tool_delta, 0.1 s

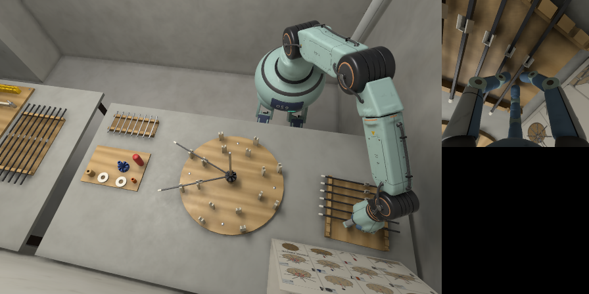R 418 901 173, 0 100 0, -24 0 -97, 19, tips 0 -18 147, 15 9 147, -15 9 147. Base. Camera 929, -5 88 47, 100 5 0

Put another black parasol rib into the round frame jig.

R500500500500500500489t500505500i495497500m505497500 B500500500
